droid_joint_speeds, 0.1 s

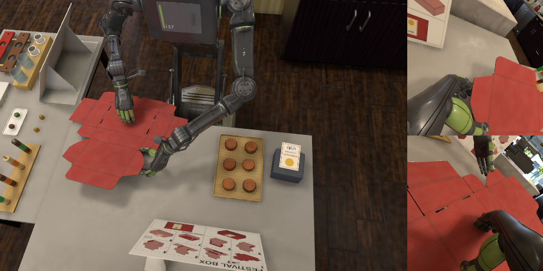R joints -25 32 -5 131 21 -60 10, 321 -233 801, 4 1 -100, 96 27 4, 76, tips 15 1 124, 21 93 125, 4 92 125, -12 94 122, -28 95 107. L joints 60 12 -82 63 72 -27 79, 574 -113 864, -16 -85 -49, -92 -5 39, 67, tips 15 -6 125, 21 -88 125, 4 -88 125, -12 -89 122, -28 -91 109. Torso joints 459. Base. Camera 973 244 2011, -43 -9 -90, -14 99 -4

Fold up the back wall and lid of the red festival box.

[0.09, 0.01, -0.04, -0.09, 0.04, -0.08, -0.01, 0.20, 0.000, 0.000, 0.000, 0.000, 0.000, 0.000, 0.000, 0.000, 0.000, 0.000, 0.000, 0.000, 0.000, 0.000, 0.000, 0.04, 0.01, -0.02, 0.15, -0.35, -0.06, 0.36, 0.30, 0.000, 0.000, 0.000, 0.000, 0.000, 0.000, 0.000, 0.000, 0.000, 0.000, 0.000, 0.000, 0.000, 0.000, 0.000, 0.000, 0.000, 0.000, 0.00]
